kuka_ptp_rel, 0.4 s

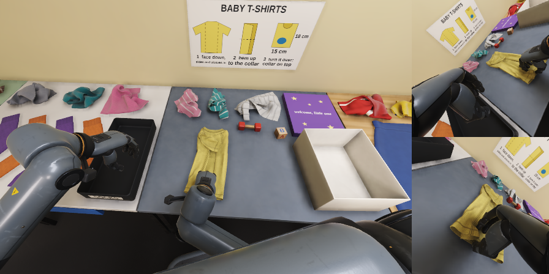R joints -17 12 -53 114 -41 -84 74, 362 -67 18, 0 -1 -100, 91 -42 1, 27, tips 18 27 123, 26 69 124, 6 72 124, -15 69 121. L joints 5 51 -19 142 48 -76 12, 438 146 201, 0 -1 -100, -74 67 0, 36, tips 16 -20 124, 26 -72 125, 6 -73 125, -15 -73 121. Torso joints 696. Base. Head -14 53. Camera 122 -18 663, 59 -15 -79, -25 -97 0

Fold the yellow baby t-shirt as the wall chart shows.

R: PTP_REL {A1 0.02, A2 0.02, A3 0.03, A4 -0.10, A5 0.03, A6 0.10, A7 0.07}
R: GRIP(0.0)
R: SET_thumb({thumb_x -0.3, thumb_y 8.0, thumb_z -1.6})
R: SET_index({index_x -1.0, index_y -7.1, index_z -0.9})
R: SET_middle({middle_x 0.0, middle_y -6.5, middle_z -1.7})
R: SET_ring({ring_x -0.4, ring_y -5.3, ring_z 0.0})
L: GRIP(35.9)
